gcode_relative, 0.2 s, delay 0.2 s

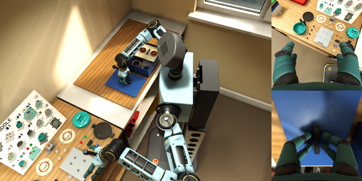R 399 -272 39, -1 0 -100, -34 -94 0, 26, tips 18 -21 131, 19 21 131, -19 21 131, -19 -22 132. L 403 417 312, 61 5 -79, 9 -100 0, 112, tips 19 66 131, 19 -66 131, -19 -66 131, -19 66 131. Base. Camera 82 680 1316, 14 -56 -82, -99 -15 -7

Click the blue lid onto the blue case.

T1 G91 G1 X0.0 Y0.0 Z0.0 A0.0 B0.0 C0.0 S17.2
T1 M100 (thumb) 0.0 5.8 0.0
T1 M100 (index) 0.0 -5.6 0.0
T1 M100 (middle) 0.0 -6.1 -0.1
T1 M100 (ring) 0.0 6.6 0.0
